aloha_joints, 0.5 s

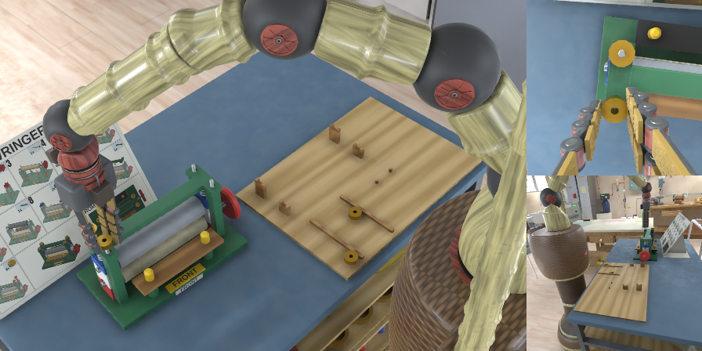R joints -35 37 27 65 -1 50 -151, 611 411 1069, 1 0 -100, 12 -99 0, 27. Torso joints 407. Base. Camera -245 782 2110, 52 -47 -71, -70 -71 -4
[-0.618, 0.644, 0.469, 1.135, -0.009, 0.880, -2.635, 0.21, 0.407, 0.000, 0.000, 0.000]

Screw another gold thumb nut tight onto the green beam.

[-0.619, 0.652, 0.473, 1.134, -0.009, 0.869, -2.634, 0.14, 0.407, 0.000, 0.000, 0.000]
